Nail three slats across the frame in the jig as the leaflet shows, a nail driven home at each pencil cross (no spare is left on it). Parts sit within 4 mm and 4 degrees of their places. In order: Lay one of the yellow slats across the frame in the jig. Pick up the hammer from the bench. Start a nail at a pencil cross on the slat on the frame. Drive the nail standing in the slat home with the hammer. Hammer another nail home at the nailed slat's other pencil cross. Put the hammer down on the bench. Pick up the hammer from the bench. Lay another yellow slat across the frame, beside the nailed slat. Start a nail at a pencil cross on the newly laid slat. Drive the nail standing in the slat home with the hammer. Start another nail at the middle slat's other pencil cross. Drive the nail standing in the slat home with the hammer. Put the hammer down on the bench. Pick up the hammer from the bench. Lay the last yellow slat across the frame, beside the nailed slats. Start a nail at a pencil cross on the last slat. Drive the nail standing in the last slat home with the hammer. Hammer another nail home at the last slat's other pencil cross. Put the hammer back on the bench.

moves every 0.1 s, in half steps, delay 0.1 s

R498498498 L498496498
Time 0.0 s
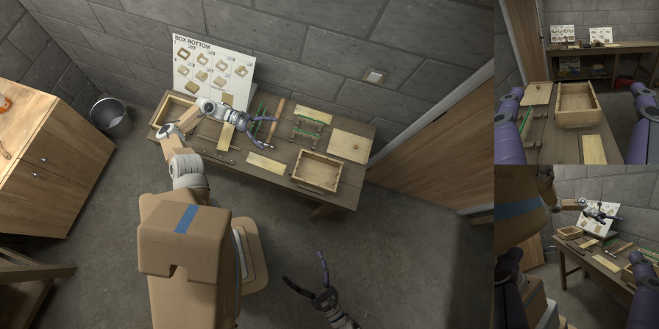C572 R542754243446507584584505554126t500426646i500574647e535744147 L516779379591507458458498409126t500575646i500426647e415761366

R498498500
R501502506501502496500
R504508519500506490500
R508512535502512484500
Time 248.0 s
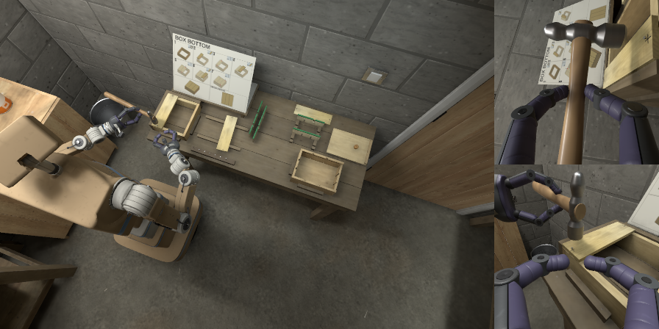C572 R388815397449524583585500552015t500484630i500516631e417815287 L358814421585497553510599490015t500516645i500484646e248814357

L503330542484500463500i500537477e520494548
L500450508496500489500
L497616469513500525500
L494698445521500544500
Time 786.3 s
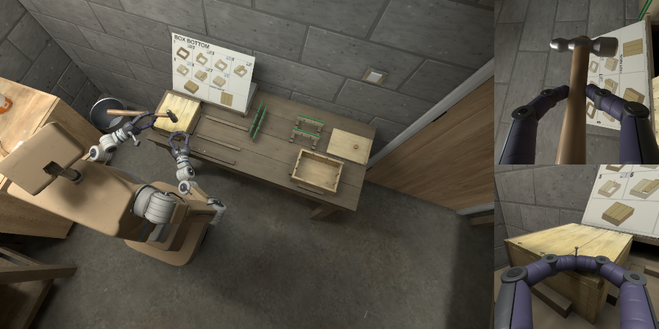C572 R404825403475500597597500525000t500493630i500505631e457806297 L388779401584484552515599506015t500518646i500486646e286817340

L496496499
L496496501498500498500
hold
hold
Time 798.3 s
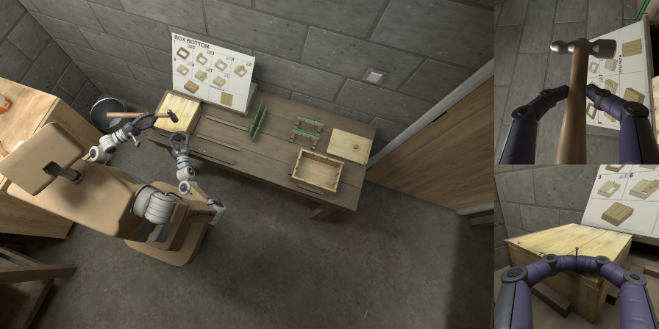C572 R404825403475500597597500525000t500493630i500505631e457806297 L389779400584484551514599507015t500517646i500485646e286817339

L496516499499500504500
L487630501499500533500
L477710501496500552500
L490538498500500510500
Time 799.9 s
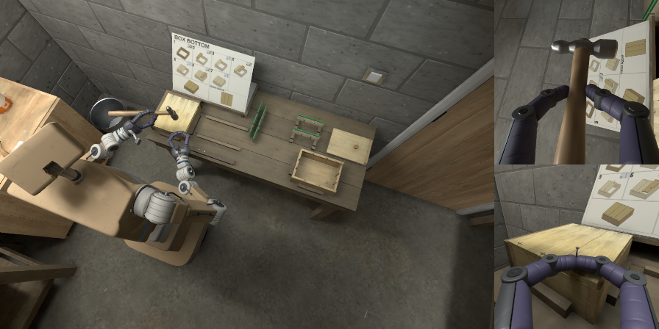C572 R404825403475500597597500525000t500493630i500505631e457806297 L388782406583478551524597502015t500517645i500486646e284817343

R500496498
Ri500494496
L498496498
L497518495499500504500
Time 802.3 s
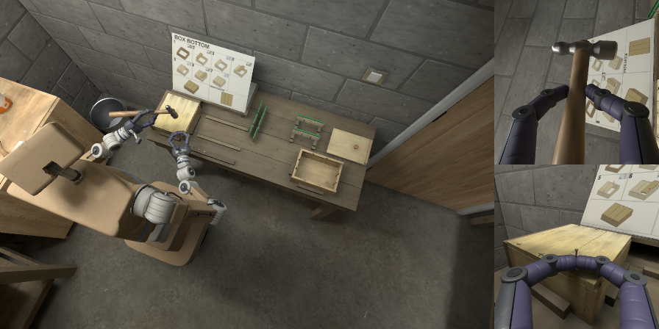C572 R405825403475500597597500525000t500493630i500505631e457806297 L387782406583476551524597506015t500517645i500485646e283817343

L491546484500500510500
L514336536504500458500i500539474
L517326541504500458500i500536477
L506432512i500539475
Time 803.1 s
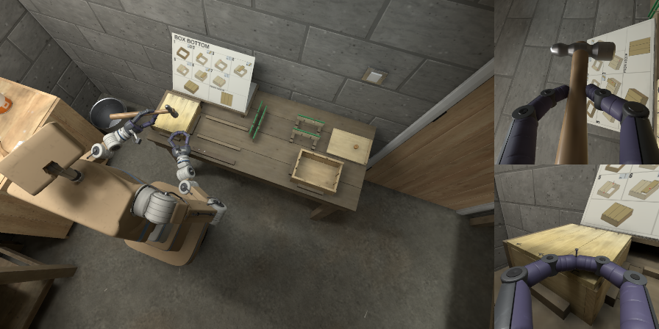C572 R405825403475500597597500525000t500493630i500505631e457806297 L387782406583476551524597506015t500517645i500486646e283817342

hold
L498496500498500502500
L497518495496500509500
L488628473494498536500
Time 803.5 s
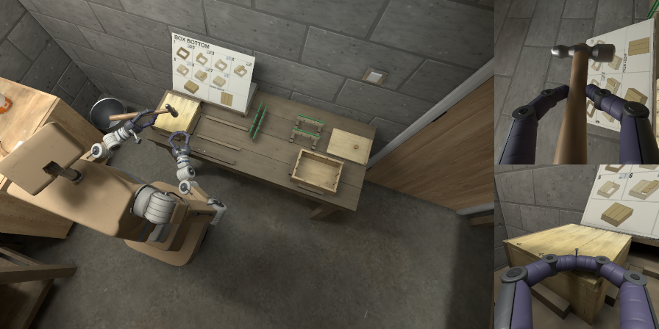C572 R405825403475500597597500525000t500493630i500505631e457806297 L387782406583477551523597505015t500517645i500486646e283817343

L480704454494500554500
L493542486499500512500
L515336534504500458500i500539475
L516328537504500458500i500536477
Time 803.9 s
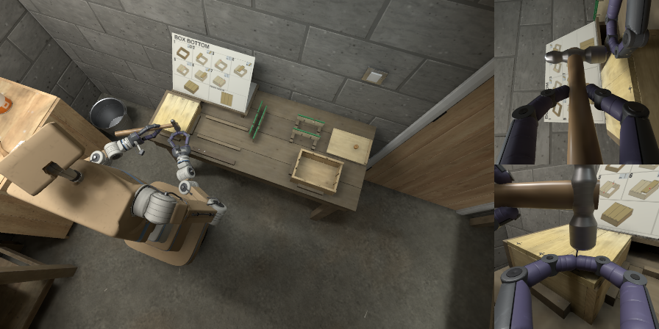C572 R404825403475500597597500525000t500493630i500505631e457806297 L385804401585496552503600502015t500518646i500487646e277817337

L504432511502502484500t500473487i500539474
L496486499i500537476
L497492497501500496500
hold
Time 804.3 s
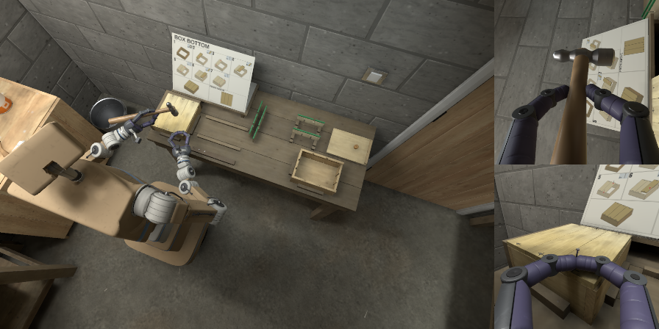C572 R405825403475500597597500525000t500493630i500505631e457806297 L387783406584480551521598504015t500518645i500486646e284817343

R498498498
Le495500511
Le481496539
Le469492563
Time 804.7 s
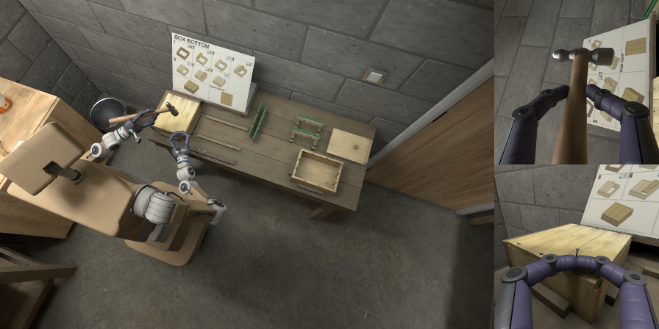C572 R405825403475500597597500525000t500493630i500505631e457806297 L388782406583480551522598504015t500517645i500486646e283817344

Le468486575
Le474480578
Le480476578
Le487472575
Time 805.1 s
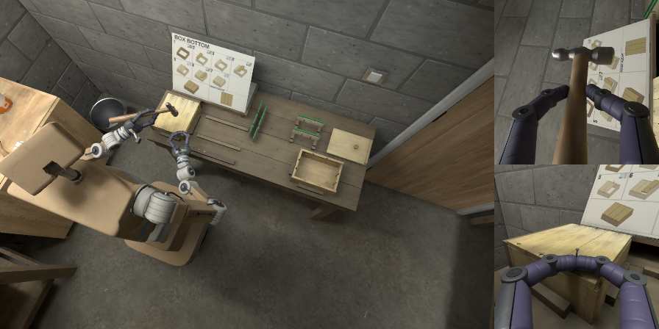C572 R405825403475500597597500525000t500493630i500505631e457806297 L387782406583480551522598504015t500517645i500486646e277814358

Le493468574
Le500466572
L501494494502500500500e506468563
L508482467506498510500e524488528
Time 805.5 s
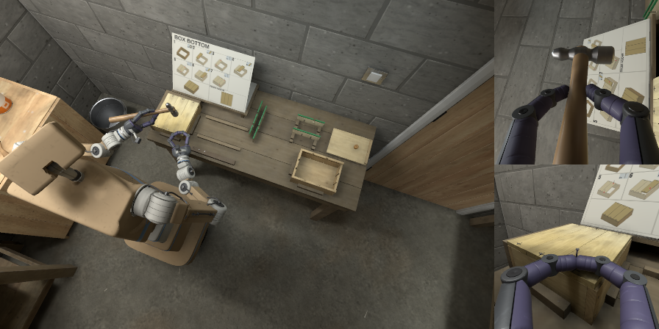C572 R405825403475500597597500525000t500493630i500505631e457806297 L387783406583480551522598504015t500517645i500486646e275808374

R497498497 L516472438510496521500e541516481
L514476448507498516500e536524467
L505488477e516510483
hold
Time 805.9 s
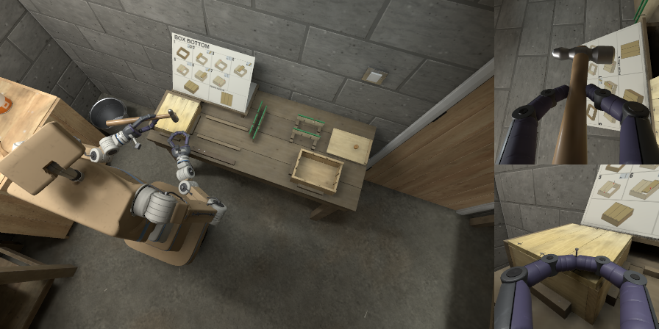C572 R404825403475500597597500525000t500493630i500505631e457806297 L390779397584487552511599508015t500517645i500486646e281809374

hold
L484630509495500532500
L472720514491500555500e435492497
L487556503497500514500e481496502
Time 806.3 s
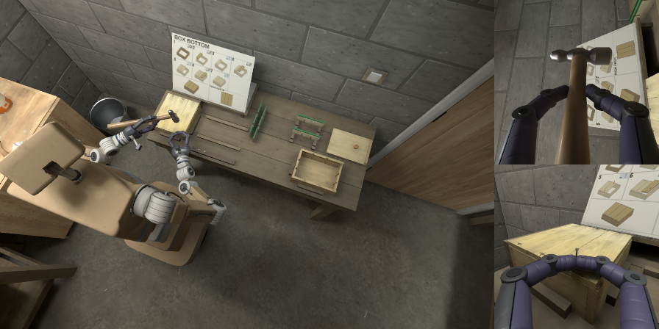C572 R404825403475500597597500525000t500493630i500505631e457806297 L390789398585495552502600507015t500518646i500486645e278809373

L517326488507500459500e550504507
L520322484507500459500t500470485i500535478
L506426491
L498490498501500494500
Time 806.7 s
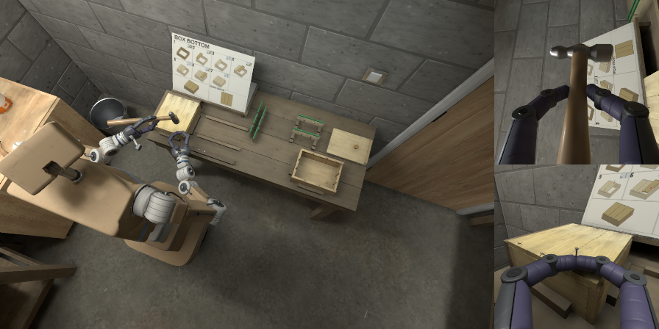C572 R404825403475500597597500525000t500493630i500505631e457806297 L390780397585488552509599508015t500518646i500487645e281809373

L496496499501500496500
hold
hold
R498498498 L496496499498500498500
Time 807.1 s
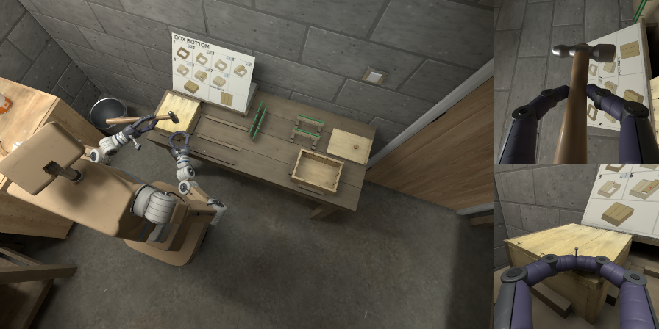C572 R404825403475500597597500525000t500493630i500505631e457806297 L390779397584487552511599509015t500518646i500486646e282809373

R498500498 L496496501497500495500
hold
hold
L498496498
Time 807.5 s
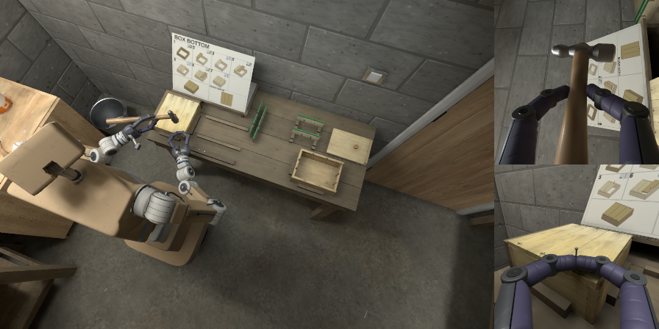C572 R404825403475500597597500525000t500493630i500505631e457806297 L390779397584486552512599507015t500518646i500486646e281809373

hold
L496516499499500504500
L484630509495500532500
L472708514492500552500e438490500
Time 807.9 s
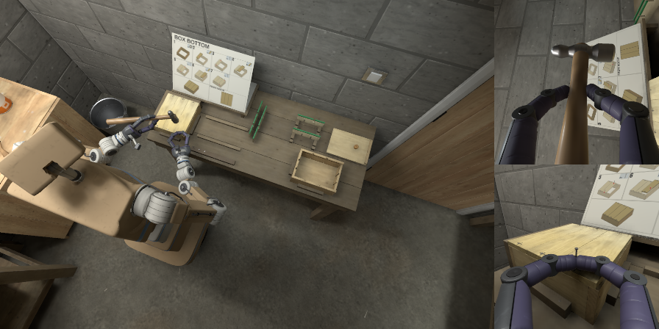C572 R404825403475500597597500525000t500493630i500505631e457806297 L390781397584487552511599507015t500518646i500486646e280809373

L489544502499500512500e484494507
L518328486507500459500e551504510
L520324484505500458500
L506426491502500482500i500538476
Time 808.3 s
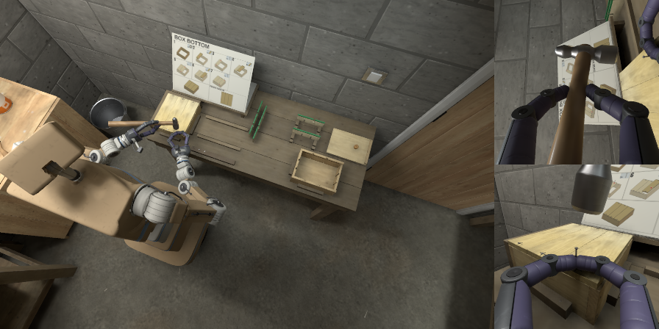C572 R404825403475500597597500525000t500493630i500505631e457806297 L389788398585493552504600506015t500517646i500485646e278809373

L498486498
hold
R498498500
hold
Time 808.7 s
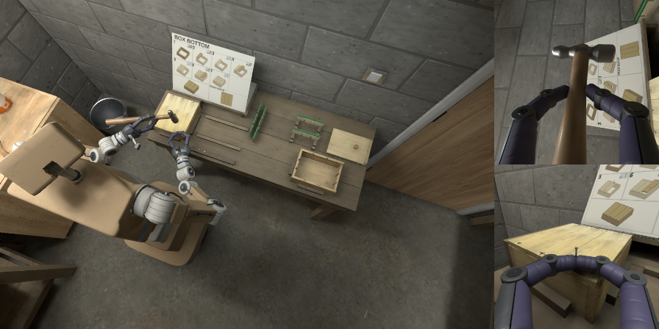C572 R404825403475500597597500525000t500493630i500505631e457806297 L389779397584487552512599507015t500517646i500485646e281809373

L498496498501500496500
L495496497506500485500
L491496494507500477500
L494496492504500482500
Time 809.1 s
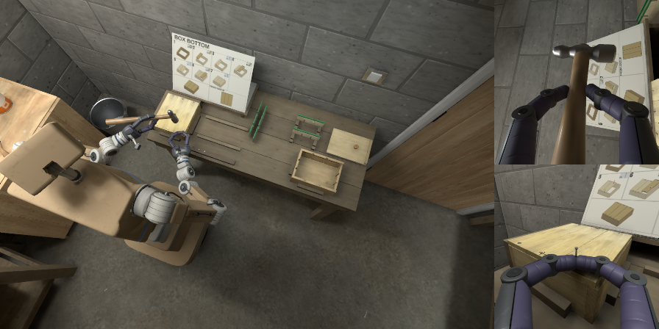C572 R404825403475500597597500525000t500493630i500505631e457806297 L389779397584482552516598509015t500517646i500485646e280809373

L497496495502500492500
hold
hold
L491632510491500547500
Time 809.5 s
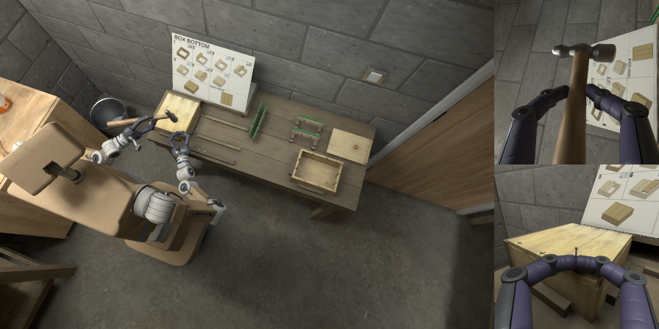C572 R404825403475500597597500525000t500493630i500505631e457806297 L389779397582475551523597510015t500517646i500485646e279810371

L483724519486500581500e448484513
L489558504496500519500i500536478e482492508
L507326485510500441500e537506500
L510320482512500439500
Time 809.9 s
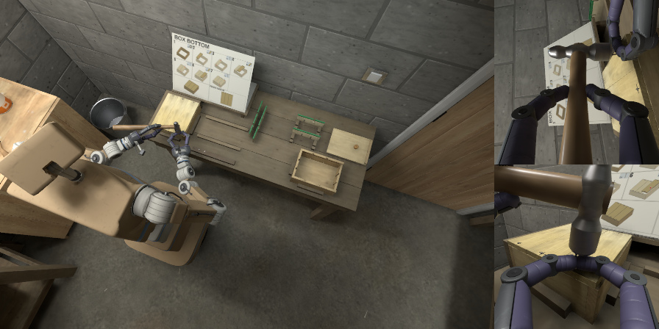C572 R404825403475500597597500525000t500493630i500505631e457806297 L387802399586500552497600506015t500518646i500486646e274808372

L502430490505500477500t500473486i500539474
Li500538476
hold
L498498500500500498500
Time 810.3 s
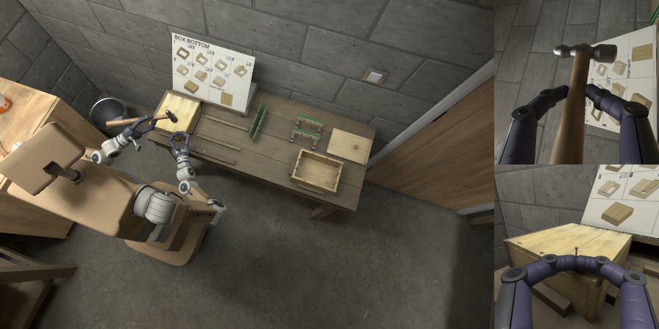C572 R404825403475500597597500525000t500493630i500505631e457806297 L389778396582475551523597510015t500517646i500485646e279809372

hold
hold
L501500496502500498500
R498500498 L503504497504500499500
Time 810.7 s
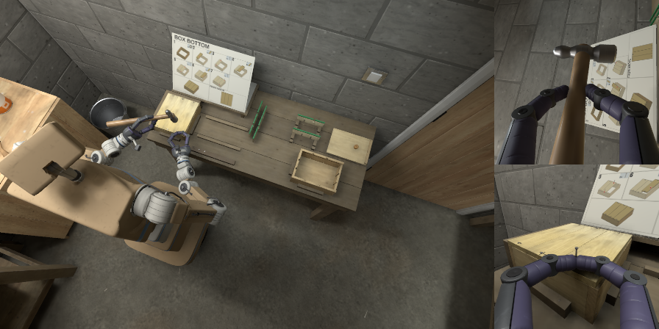C572 R404825403475500597597500525000t500493630i500505631e457806297 L388779397582475551523597510015t500517646i500485646e279809372

hold
L498498498
hold
hold
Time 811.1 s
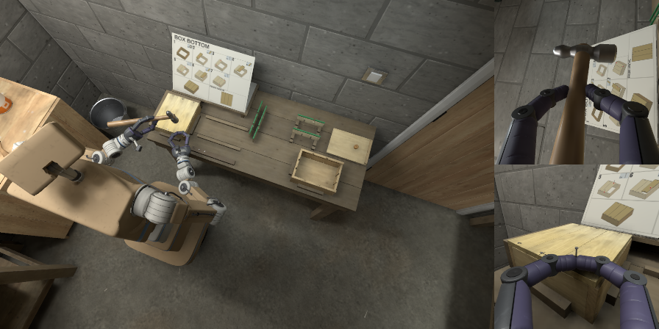C572 R404825403475500597597500525000t500493630i500505631e457806297 L389780396582474551523597512015t500517646i500485646e279810372

L489632514491500547500
L480726524486500579500e445484514
L488552506496500518500i500536478e484494509
L513326480510500441500i500539476e542510495
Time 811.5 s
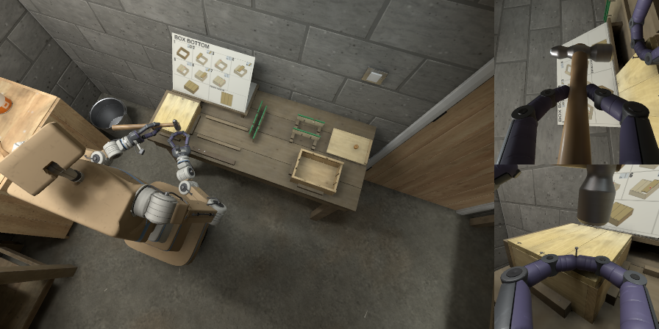C572 R404825403475500597597500525000t500493630i500505631e457806297 L387806399586502551493600507015t500516645i500484646e273808373

L515322479510500441500i500535479e548510495
L503428488506500475500i500539475
R498498500 Li500537477
L496496499500500498500
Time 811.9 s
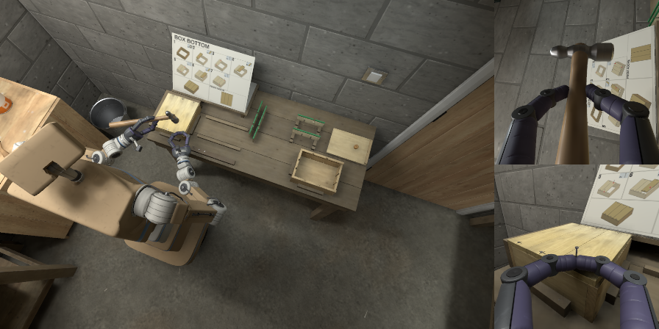C572 R405825403475500597597500525000t500493630i500505631e457806297 L389780396583474550523597512015t500517645i500485646e279809372

L498496500
hold
hold
hold
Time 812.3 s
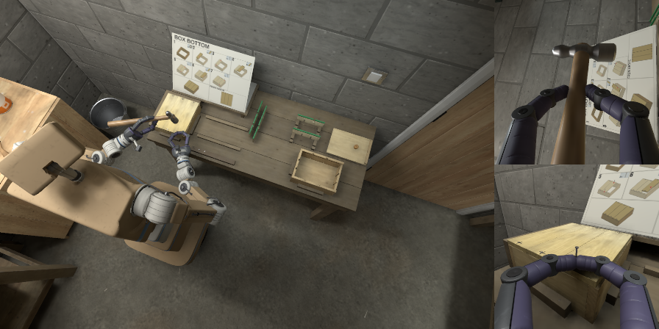C572 R404825403475500597597500525000t500493630i500505631e457806297 L389780396582474550523597512015t500517645i500485646e279809372

Rt500502499i500493495
hold
hold
R498494498 L500488502500500502500
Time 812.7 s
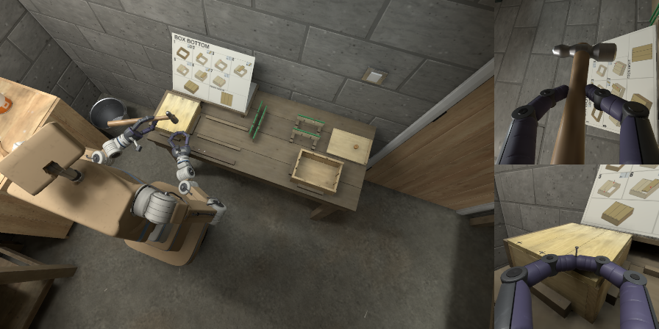C572 R404825403475500597597500525000t500493630i500505631e457806297 L389780396582474550523597512015t500517645i500485646e279809372

R498490498 L499482506499500506500
Ri500494496
R500494500i500495496
Li500538475
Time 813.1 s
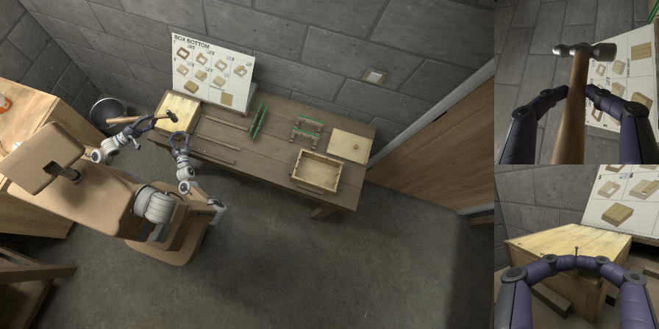C572 R404825403475500597597500525000t500493630i500505631e457806297 L389778397583477551520597511015t500517645i500485646e279809373

Rt500501500
R498496498 L496516499499500506500
Ri500495497 L488628509496500536500
L478716515492500560500e447490500
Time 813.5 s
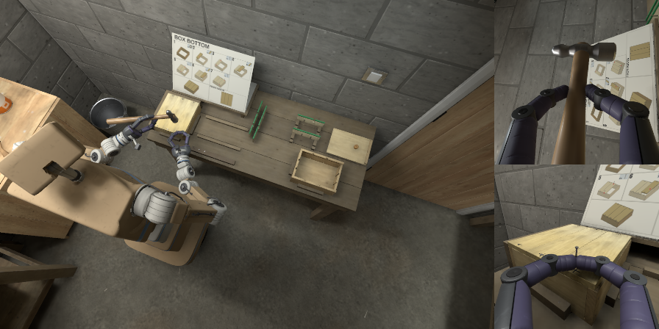C572 R404824403475500597597500525000t500493630i500505631e457806297 L389780397584479551518598511015t500517645i500485646e279809373

L484588507496498526500e478494505
L501414494503500478500
Ri500496497 L511376488503500468500i500536478
L506422491503500478500i500538476
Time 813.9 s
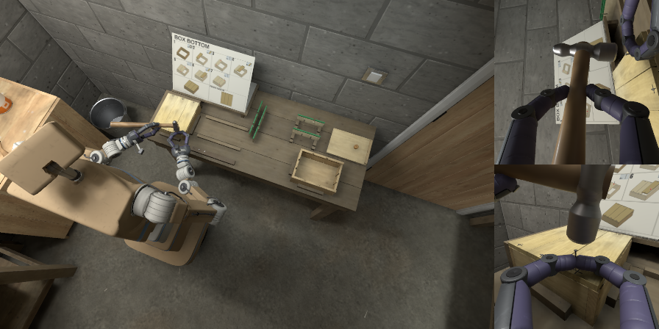C572 R404824403475500597597500525000t500493631i500505631e457806297 L387797399586494551502600509015t500517645i500485646e273808373

L501466496
L498484498
hold
hold
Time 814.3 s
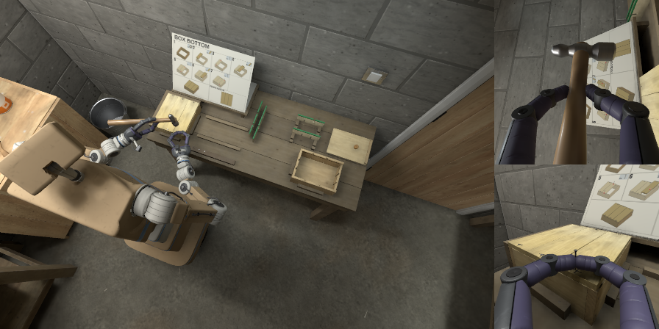C572 R404824403475500597597500525000t500493631i500505631e457806297 L388787398585486551510599510015t500517645i500485646e276808373

hold
hold
R498498498 L503480497501500494500
R498500498 L505462495500500492500
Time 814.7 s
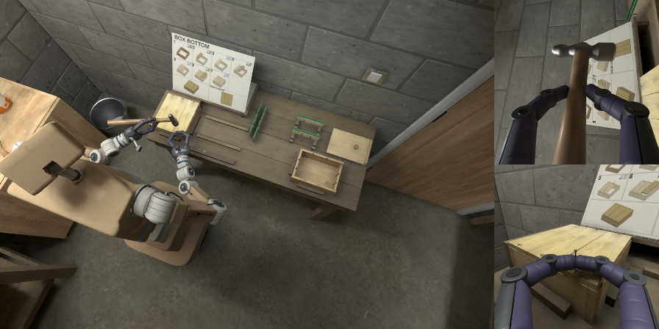C572 R404824403475500597597500525000t500493631i500505631e457806297 L388787398585486551511599510015t500517645i500485646e276809373

R500500498 L505454495500498490500
L503460495502498492500
L501474494501500494500
hold
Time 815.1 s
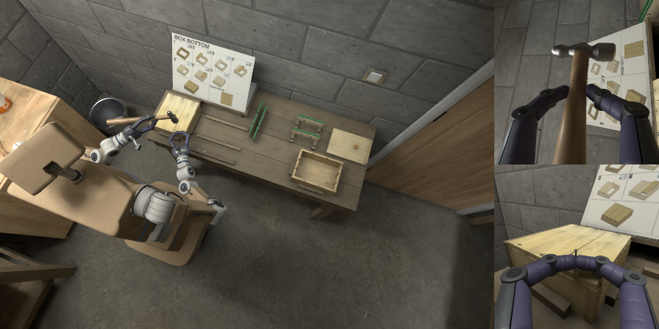C572 R405825403475500597597500525000t500493630i500505631e457806297 L389779397584481552516598510015t500517645i500485646e280809372

hold
hold
L498496500500500500500
hold
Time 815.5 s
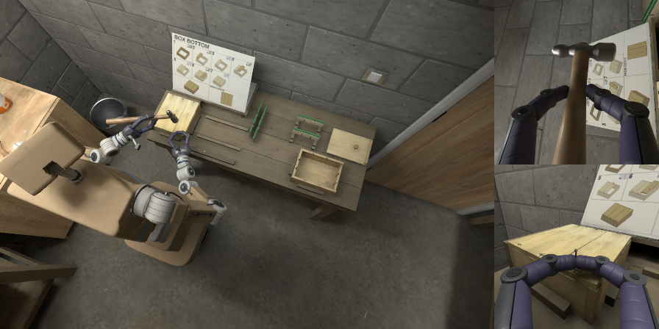C572 R405825403475500597597500525000t500493630i500505631e457806297 L389778397584480551517598510015t500517645i500485646e280809372

hold
hold
L490630510495500538500e461490508
R498500500 L479728518491500566500e443486507
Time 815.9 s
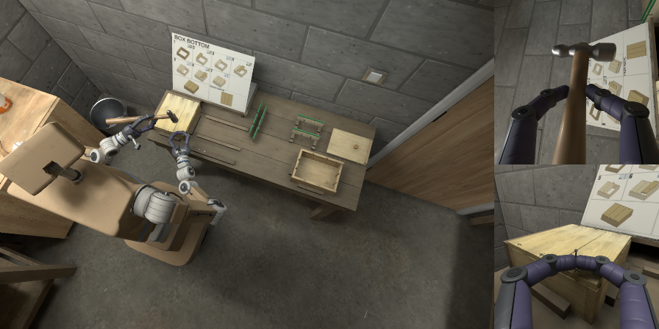C572 R405825403475500597597500525000t500493630i500505631e457806297 L389778397584481551516598510015t500517645i500485646e280809373

R498502500 L482600508496500528500e472494504
R498504500t500503499i500497498 L500420492503500478500e512500503
L509380488505500468500i500536478
R500502498 L506418491503500478500i500538475
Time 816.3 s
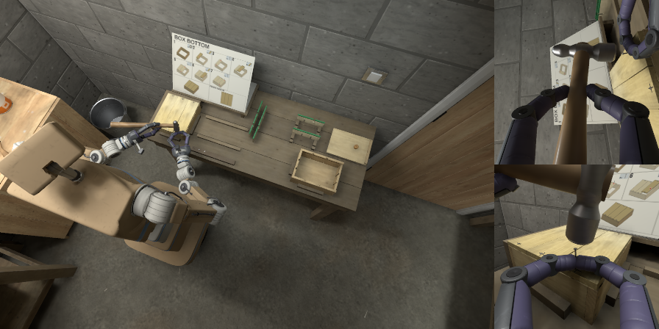C572 R404825403475500597597500525000t500493630i500505631e457806297 L387798399586498552498600508015t500517645i500485646e274808373

L501464496
hold
hold
hold
